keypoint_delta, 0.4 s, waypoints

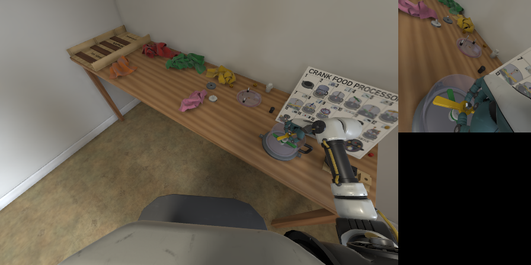R 413 597 385, -15 99 -4, -13 2 99, 11, tips 17 28 107, 18 64 108, 6 44 64, -10 42 58, -22 42 52. Base. Head 4 56. Camera 687, 0 83 56, 100 0 0

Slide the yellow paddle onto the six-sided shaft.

R499525500500501510502500488t500503499i500495498m500500500r500499501l500500500 B500500500
